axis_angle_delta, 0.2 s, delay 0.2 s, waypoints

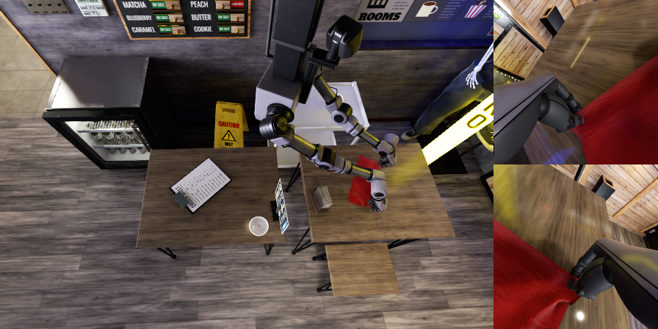R 673 -139 779, -23 0 -97, 97 4 -23, 0, tips 14 37 124, 21 50 126, 5 52 126, -11 47 122, -28 48 110. L 672 136 778, -23 0 -97, -97 3 23, 0, tips 14 -37 125, 21 -51 126, 5 -52 126, -11 -47 122, -28 -48 109. Base. Camera 181 -866 2200, -17 41 -90, 91 41 2

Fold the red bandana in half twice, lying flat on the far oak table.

right position: 0.3 -0.1 0.3; rotation: 0.15 0.91 -0.39 0.6; thumb: 0.4 2.7 -1.2; index: -0.1 -1.7 -0.8; middle: 0.0 -0.9 -0.5; ring: 0.0 0.0 0.0; little: 0.0 0.0 0.0
left position: 0.4 0.0 0.2; rotation: 0.55 0.82 -0.16 0.3; thumb: 0.4 -3.1 -1.4; index: -0.1 1.7 -0.7; middle: 0.0 0.8 -0.4; ring: -0.1 -0.1 0.0; little: 0.0 0.0 0.0
base: 4.9 0.0 0.0
